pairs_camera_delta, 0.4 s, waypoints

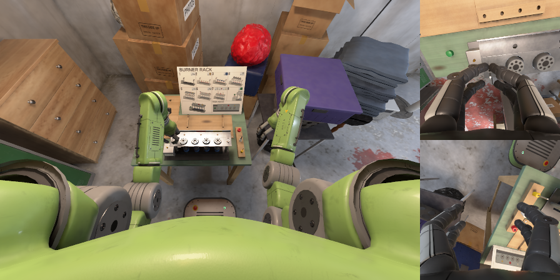R 325 -42 759, 0 47 88, -94 31 -16, 98, tips 18 -57 147, 18 56 147, -18 56 147, -18 -57 147. L -195 -7 705, 0 47 88, 99 13 -7, 0, tips 19 5 145, 18 -10 147, -18 -17 147, -18 16 147. Base. Head 0 62. Camera 794, 0 -47 -88

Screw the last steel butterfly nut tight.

R: position x=+0 y=+0 z=+0 grip=+1 thumb thumb_x=+0 thumb_y=+0 thumb_z=+0 index index_x=+0 index_y=+0 index_z=+0 middle middle_x=+0 middle_y=+0 middle_z=+0 ring ring_x=+0 ring_y=+0 ring_z=+0 | L: position x=-1 y=-2 z=-2 rotation rx=-0.1 ry=-22.3 rz=-41.9 grip=+6 thumb thumb_x=+0 thumb_y=+6 thumb_z=+1 index index_x=+0 index_y=-1 index_z=+0 middle middle_x=+0 middle_y=+5 middle_z=+0 ring ring_x=+0 ring_y=-4 ring_z=+0 | base forward=+0 left=+0 turn_left=+0.0
